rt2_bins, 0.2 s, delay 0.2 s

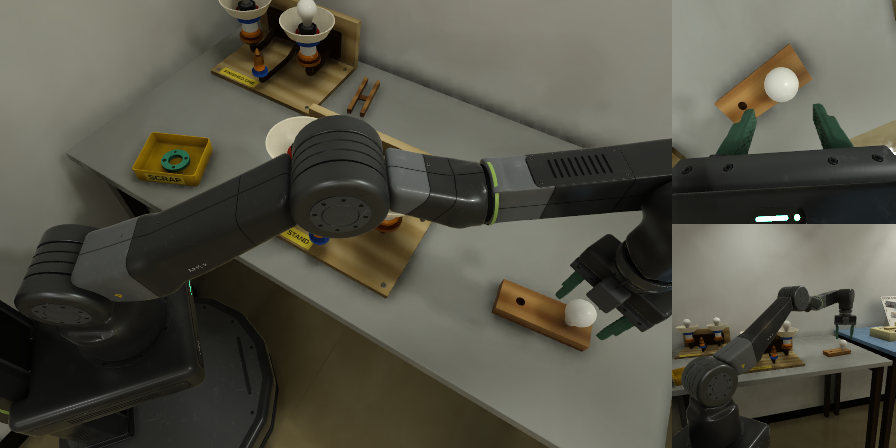R 752 -278 104, 0 0 -100, 25 -97 0, 64. Camera 320 -379 661, 20 53 -83, 95 -32 2

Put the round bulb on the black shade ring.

0 136 130 109 128 128 128 108
